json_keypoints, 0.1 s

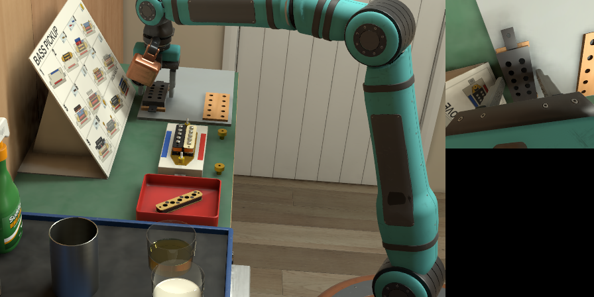R 710 -309 32, 0 0 -100, -100 -4 0, 66. Camera 448 1371 858, 4 -86 -50, -99 -9 7
{"arm": {"points": [710.7, -309.1, 151.8, 753.6, -307.3, 31.7, 667.3, -311.0, 31.9]}}

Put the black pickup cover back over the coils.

{"arm": {"points": [710.9, -309.5, 151.3, 741.2, -308.0, 31.2, 679.9, -311.1, 31.4]}}
